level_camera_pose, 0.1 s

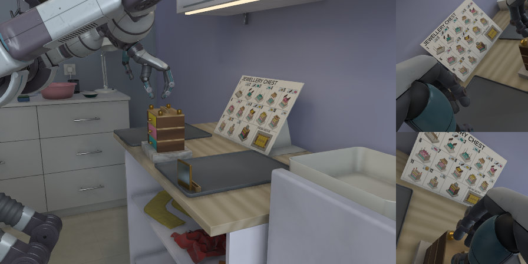R -153 170 1344, 4 100 -5, 99 -4 10, 21, tips 21 37 153, 34 79 155, 9 79 154. L -273 118 1597, 6 100 0, -100 6 8, 28, tips 22 -34 153, 34 -83 155, 9 -82 154. Base. Camera 388, 0 23 97, 100 0 0
R462542586504600495599496510021t500500500i500500500m500500500 L432529649506600500400506508028t500500500i500500500m500500500 B500500500

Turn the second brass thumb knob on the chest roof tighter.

R465543587504600497592497538021 L432530649505600500400505508028
